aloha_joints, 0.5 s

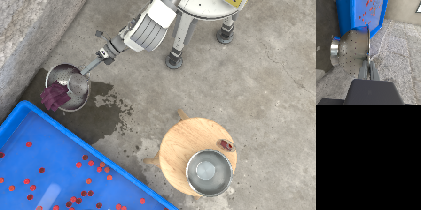R joints -1 100 -25 95 -164 79 111, 540 -236 357, 89 -34 -30, 33 3 94, 5. Torso joints 12. Camera 612 201 1438, -12 -9 -99, -57 82 -1
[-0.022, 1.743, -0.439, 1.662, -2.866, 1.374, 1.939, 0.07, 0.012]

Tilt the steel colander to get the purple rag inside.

[-0.071, 1.795, -0.441, 1.618, -2.691, 1.425, 1.962, 0.00, 0.013]
